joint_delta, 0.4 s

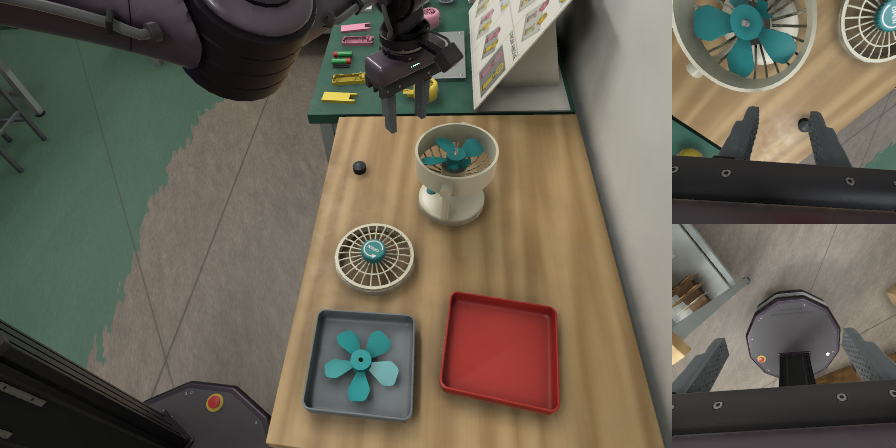R joints 1 -1 -39 94 1 -95 38, 375 22 935, 0 0 -100, 0 -100 0, 110. L joints 50 37 98 52 83 -35 -21, 205 708 970, 0 0 -100, -38 -93 0, 47. Torso joints 930. Base. Camera 518 230 1436, -46 41 -79, 78 61 -14

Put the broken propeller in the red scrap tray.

R499501499500500502501500 L569532489348452581575500 T501 B500500500
